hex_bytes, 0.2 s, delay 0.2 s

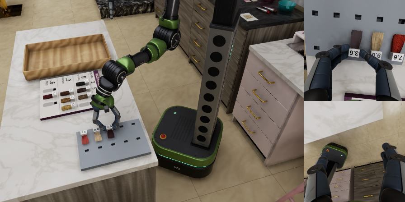R -277 747 1749, -2 100 0, -10 0 99, 126, tips 0 -75 146, 12 74 147, -12 74 147. L -182 811 753, 14 95 -27, -95 5 -30, 23, tips 0 20 145, 12 -20 147, -12 -21 146. Base. Camera 845, 0 67 75, 100 0 0

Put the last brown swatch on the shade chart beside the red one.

80080080080080080000080080080080080080080080080082C7FF77E800800800F3680080080080080D7F28008107FE800800800
